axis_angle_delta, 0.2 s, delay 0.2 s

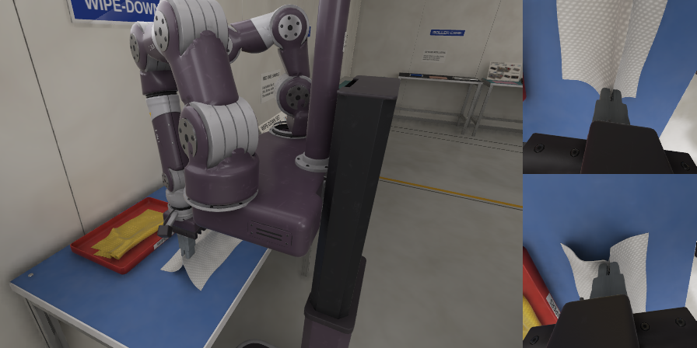R 239 -94 83, 0 1 -100, -100 -2 0, 3. L 231 100 83, 1 -1 -100, -100 -1 -1, 3. Base. Camera -183 567 608, 36 -82 -44, -91 -42 2

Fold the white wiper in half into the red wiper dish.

right position: 2.5 0.2 7.5; rotation: -0.08 -0.27 -0.96 0.5; gripper: 0.5
left position: 2.7 0.3 7.5; rotation: 0.26 0.60 -0.76 0.6; gripper: 0.5
base: 0.0 0.0 0.0
